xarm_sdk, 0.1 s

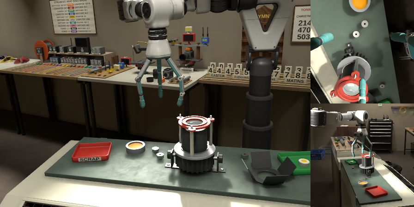R 464 -434 1063, 1 0 -100, -59 81 0, 122, tips 0 -68 199, 58 33 199, -58 34 200. Base. Camera 1385 -335 1364, -94 -12 -32, -11 99 -5
arm.set_servo_cartesian([463.6, -433.6, 1062.6, -179.9, 0.4, -144.0])
arm.set_gripper_position(592)
arm.move_thumb(0.0, -67.5, 199.2)
arm.move_index(58.1, 33.5, 199.5)
arm.move_middle(-58.2, 33.7, 199.7)
base.move(0.0, 0.0, 0.0)

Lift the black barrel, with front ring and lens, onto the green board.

arm.set_servo_cartesian([502.2, -385.5, 1092.1, -180.4, 0.1, -150.5])
arm.set_gripper_position(594)
arm.move_thumb(0.0, -67.8, 199.2)
arm.move_index(58.0, 33.8, 199.4)
arm.move_middle(-58.5, 34.0, 199.7)
base.move(-0.1, 0.0, 0.0)
